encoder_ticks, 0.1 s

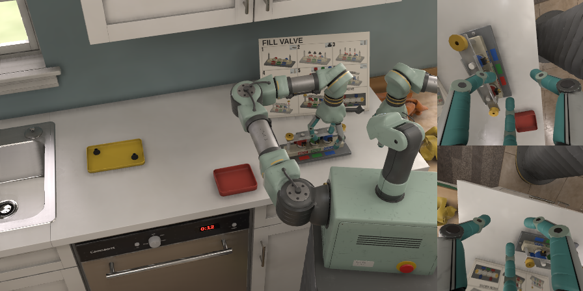R joints 105 27 -93 103 -112 110 127, 471 -93 138, 0 0 -100, -6 100 0, 63, tips 0 -47 147, 31 18 147, -31 18 147. L joints 101 28 -87 106 -118 118 -106, 458 98 137, -1 0 -100, -82 -57 0, 64, tips 0 47 147, 31 -18 147, -31 -18 147. Torso joints 370. Base. Camera -841 315 1312, 72 8 -69, 9 -100 -2
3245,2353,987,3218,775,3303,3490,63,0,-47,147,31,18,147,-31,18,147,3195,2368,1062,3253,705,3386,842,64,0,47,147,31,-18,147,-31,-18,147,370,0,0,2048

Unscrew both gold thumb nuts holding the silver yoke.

3245,2352,987,3218,775,3303,3491,44,0,-35,147,24,14,147,-24,14,147,3195,2369,1063,3254,705,3385,842,45,0,35,147,24,-14,147,-24,-14,147,370,0,0,2048
